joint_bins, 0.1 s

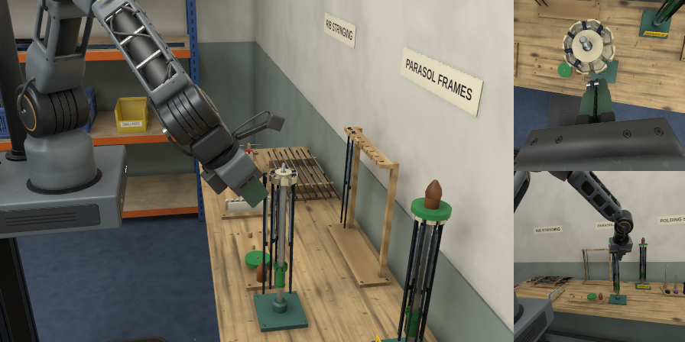R joints 53 24 107 48 45 78, 431 -321 271, 55 15 -82, 26 -97 1, 2. Torso joints 523. Camera 296 -1070 654, 17 90 -41, 98 -18 0

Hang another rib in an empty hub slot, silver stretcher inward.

126 129 126 128 127 131 0 128
